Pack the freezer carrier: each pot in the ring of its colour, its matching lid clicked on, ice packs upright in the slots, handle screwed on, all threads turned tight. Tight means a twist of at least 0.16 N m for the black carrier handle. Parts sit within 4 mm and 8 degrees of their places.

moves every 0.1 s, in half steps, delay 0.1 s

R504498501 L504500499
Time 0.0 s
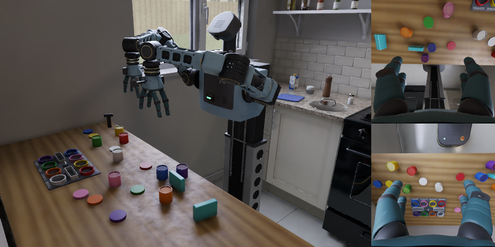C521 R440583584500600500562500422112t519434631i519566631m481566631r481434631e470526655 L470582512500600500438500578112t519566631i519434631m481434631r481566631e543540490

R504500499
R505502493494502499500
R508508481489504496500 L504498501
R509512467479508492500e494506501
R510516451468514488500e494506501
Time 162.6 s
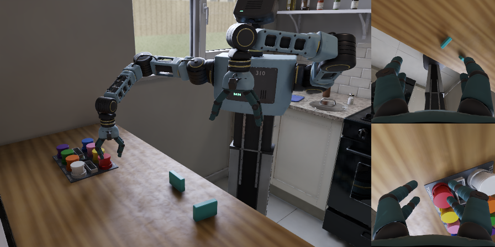C521 R421638527498600500405498469057t519464631i519536631m481537631r481464630e453551589 L537566441500600500407500537112t519566631i519434631m481434631r481566631e611523458

R587496430500458498500
R587496430498456498500
R585496429498456500500
R585496429498456500500
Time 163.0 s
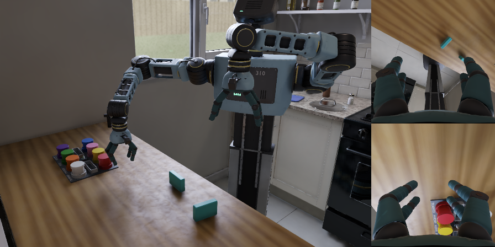C521 R436637514498600500417499444057t519463631i519536631m481536631r481464630e451554584 L536566441501600500407500537112t519566631i519434631m481434631r481566631e610523458

R585498429500456500500
R585498429500456498500
R585498429500458498500
R585496429500458500500
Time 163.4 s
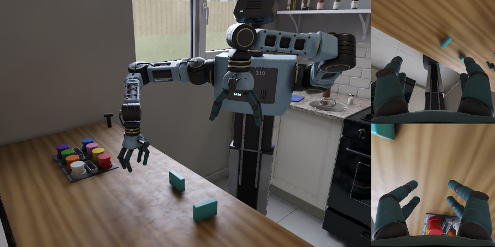C521 R451637501499600500435499424057t519463631i519536631m481536631r481464630e449560575 L536566441500600500407500537112t519566631i519434631m481434631r481566631e610523458

R587496430498458500500e497532422
R587498430498456500500e500526416
R587498430500456500500e505526413
R585498429500456500500
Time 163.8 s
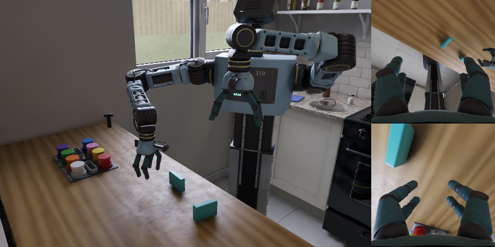C521 R466637488499600500458499409057t519463631i519536631m481536631r481464630e448566561 L536566441501600500407500537112t519566631i519434631m481434631r481566631e610523458

R585498429500456500500
R585498429498458500500
R587500430498458498500
R587500432500456500500
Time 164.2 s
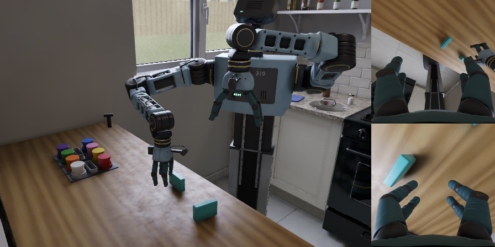C521 R482637475499600500484500401057t519463631i519536631m481536631r481464630e451571545 L536566441501600500407500537112t519566631i519434631m481434631r481566631e610523458

R587500430500456500500
R585498429498456500500
R585498429498458500500
R585500431498456500500
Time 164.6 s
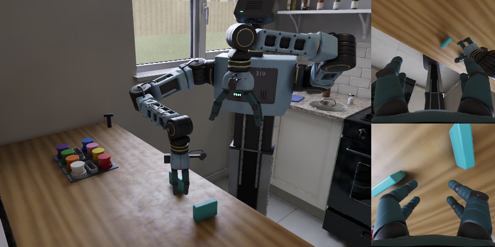C521 R497637462499600500512500401057t519463631i519536631m481536631r481464630e459575529 L536566441500600500407500537112t519566631i519434631m481434631r481566631e610523458

R578500438498456500500e560500424
R565502450498458500500e553496439
R543506468498470500500
R524512482498482500500
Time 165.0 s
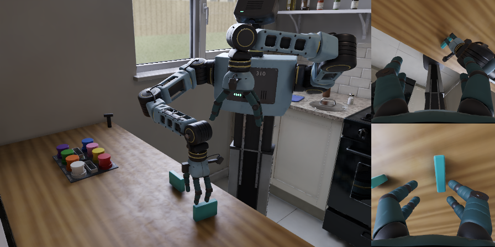C521 R511637451500600500538500408057t519463631i519536631m481536631r481464630e470575515 L537566441500600500407500537112t519566631i519434631m481434631r481566631e610523458

hold
hold
hold
hold
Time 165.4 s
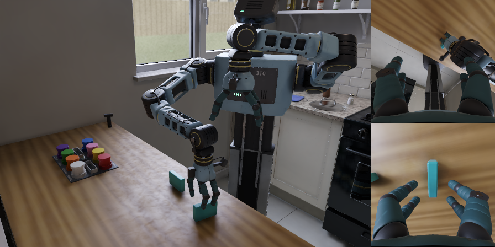C521 R514639448500600500545500411057t519463631i519536631m481536631r481464630e472576513 L537566441500600500407500537112t519566631i519434631m481434631r481566631e610523458

hold
R502520502502502500500t500505500i500495500m500495500r500505500
R502538502
R502544502t500505500i500495500m500495500
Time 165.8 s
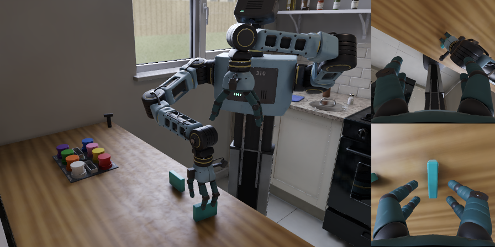C521 R514641448500600500545500411053t519466631i519535631m481535631r481466630e472576513 L537566441500600500407500537112t519566631i519434631m481434631r481566631e610523458

R502534502t500505500i500495500m500495500r500504500
Rt500505500i500495500m500495500r500504500
R502506502t500504500i500495500m500495500r500504500
Rt500504500i500495500m500495500r500504500
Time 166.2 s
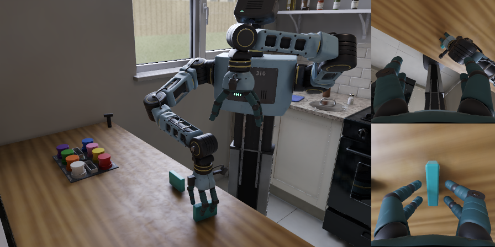C521 R514646448500600500545500410042t519472631i519529631m481529631r481470630e474579513 L537566441500600500407500537112t519566631i519434631m481434631r481566631e610523458

Rt500504500i500495500m500495500r500504500
Rt500504500i500495500m500495500r500504500
Rt500504500i500495500m500495500r500504500
Rt500504500i500495500m500496500r500504500
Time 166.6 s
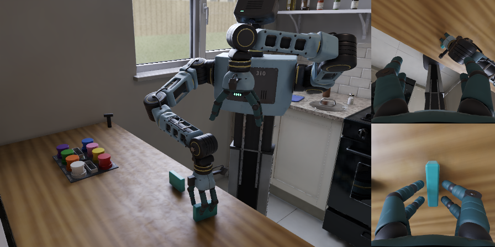C521 R514647448500600500545500410032t519476631i519524631m481524631r481475630e474579513 L537566441500600500407500537112t519566631i519434631m481434631r481566631e610523458

Rt500504500i500495500m500496500r500504500
Rt500504500i500495500m500496500r500504500
Rt500504500i500495500m500496500r500498500
Rt500504500i500495500m500496500
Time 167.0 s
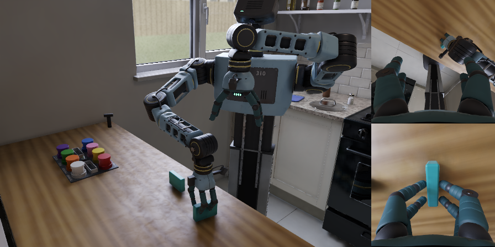C521 R514647448500600500545500410021t519481631i519518631m481519631r481479630e474579513 L537566441500600500407500537112t519566631i519434631m481434631r481566631e610523458

R499496504500502500500t500499500i500501500m500496500
R495484505500506500500i500501500m500496500
R487470512500512500500m500498500
R468456526500520500500t500507498i500490497m500493497r500508498
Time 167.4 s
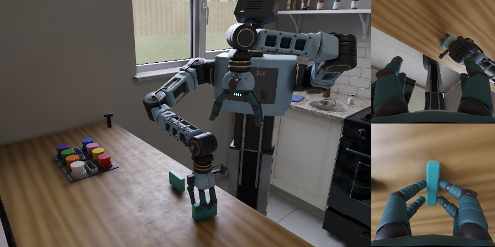C521 R513645449500600500543500410022t519481631i519518631m481515631r481476631e474579513 L537566441500600500407500537112t519566631i519434631m481434631r481566631e610523458

R447450542500526500500t500512496i500481493m500485493r500517495
R424454556500530500500t500516494i500476489m500480490r500522492
R411460568500532500500i500482491m500483492r500518493e435474573
R402466572502532500500t500498503i500504504m500505505r500496504
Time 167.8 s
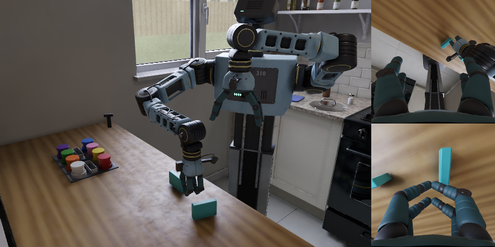C521 R503637456500600500528500404000t519491627i519503626m481502625r481490626e465576520 L537566441500600500407500537112t519566631i519434631m481434631r481566631e611523458

R418474563502528500500t500497504i500505505r500495505
R451486539t500498503m500505505r500497504
Rt500502501i500500502m500500502r500501502
Rt500504500i500497501m500497501r500504500
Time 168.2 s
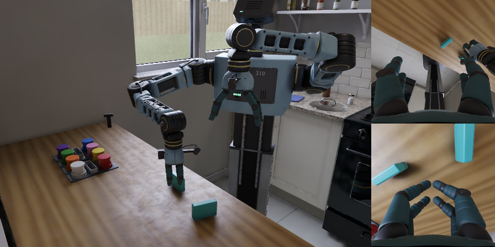C521 R490633466500600500513500401003t519489631i519508630m481508630r481486631e456572533 L536566441500600500407500537112t519566631i519434631m481434631r481566631e610523458

R502500500t500505500r500505500
Rt500504500r500505500
Rt500504500r500504500
R506498499t500492500i500509500m500511500r500494500
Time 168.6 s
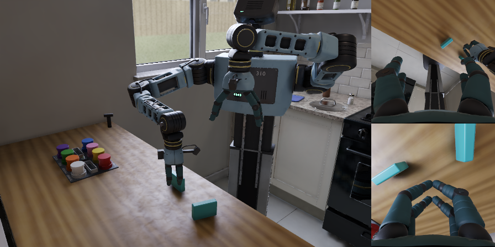C521 R490633465500600500513500401000t519493631i519506632m481505631r481491631e456572534 L537566441500600500407500537112t519566631i519434631m481434631r481566631e610523458

R520494490500496500500t500479500i500521500m500522500r500481500
R537494477500492500500t500477500i500523500m500524500r500478500
R558496463500488500500i500518499
R572500453500484500500
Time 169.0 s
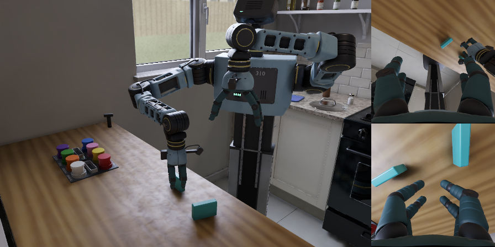C521 R494633463500600501516501401035t519473632i519525632m481525632r481475632e457572531 L536566441500600500407500537112t519566631i519434631m481434631r481566631e610523458

R582504447498482500500
R580510446498482500500
R570518455498482500500
R556524466498484500500
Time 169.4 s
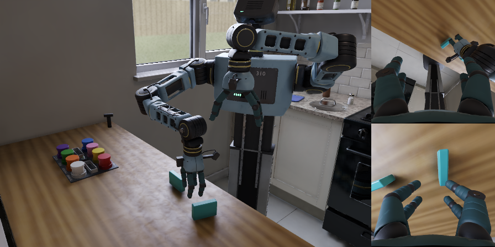C521 R507634453500600501527501404046t519469632i519531631m481531632r481469631e465574519 L537566441500600500407500537112t519566631i519434631m481434631r481566631e610523458

R534526482
R516522493498494500500
hold
R500506502
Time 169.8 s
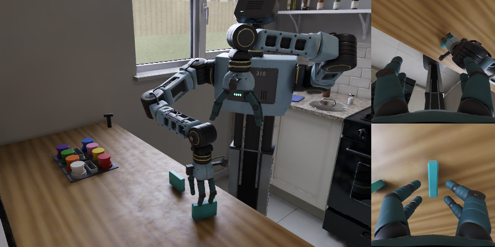C521 R513638450500600500533500406046t519469632i519531631m481531632r481469631e471577514 L537566441500600500407500537112t519566631i519434631m481434631r481566631e610523458

hold
hold
hold
R502518500500502502500t500506500i500495500m500494500r500505500
R500536500
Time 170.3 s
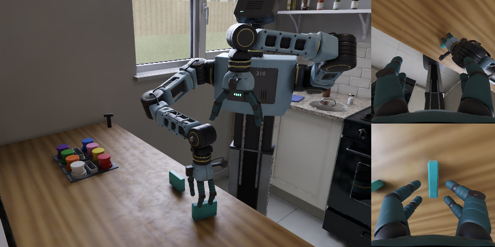C521 R513639450500600500533500406046t519469632i519531631m481531632r481469631e472577514 L537566441500600500407500537112t519566631i519434631m481434631r481566631e610523458

R500542500t500506500i500495500r500505500e509510498
R500532502t500506500i500495500m500494500r500506500
R502518502t500507500i500495500m500494500r500506500
Rt500506500i500495500m500494500r500506500
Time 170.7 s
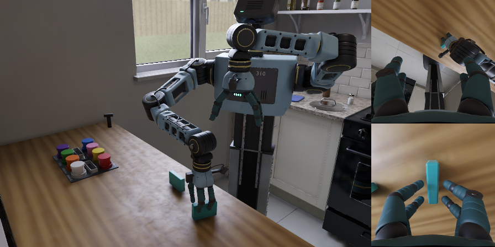C521 R513645449500600500532500405034t519476632i519526631m481525632r481474631e473579514 L537566441500600500407500537112t519566631i519434631m481434631r481566631e610523458

Rt500507500i500495500m500494500r500506500
Rt500507500i500495500m500494500r500506500
Rt500504500i500495500m500494500r500506500
Rt500500499i500498500m500499499r500506500
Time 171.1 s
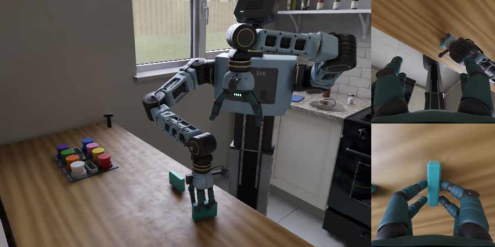C521 R513646450500600500532500405021t519484632i519520631m481518632r481481631e473579514 L537566441500600500407500537112t519566631i519434631m481434631r481566631e610523458

Rt500505498i500495499m500494498r500505499
R502496502t500512495i500487495m500485494r500513494
R499482504500506500500t500517493i500479491m500476489r500520490
R493466507500510500500t500517493i500476489m500475488r500522489
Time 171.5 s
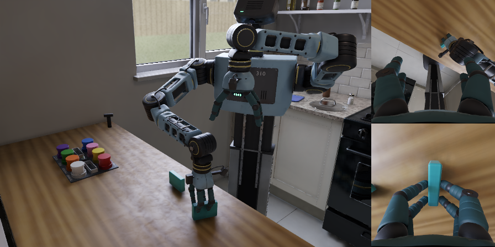C521 R513646450500600500532500405018t519486631i519520631m481517632r481483632e473579514 L537566441500600500407500537112t519566631i519434631m481434631r481566631e610523458

R478446520500518500500t500516493r500521490
R459432535500522500500i500477490
R437430549500526500500
R419436561500528500500
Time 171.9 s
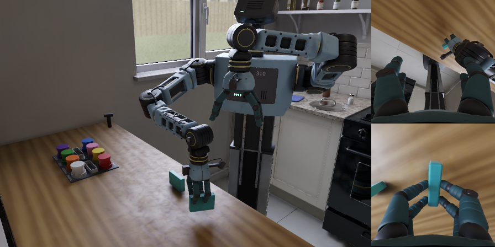C521 R509638452500600500523500403016t519487631i519519631m481517631r481484631e468576517 L537566441500600500407500537112t519566631i519434631m481434631r481566631e610523458

R407446569500528500500
R402454572500528500500e442468586
R402464574502528500500
R401470576502528500500
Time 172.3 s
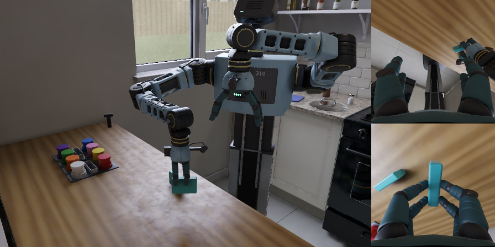C521 R493628463500600499506499400016t519487631i519519631m481517631r481484631e457572531 L536566441500600500407500537112t519566631i519434631m481434631r481566631e610523458

R399476576502528500500
R397478576502528500500
R397482577502528500500
R399484578502528500500
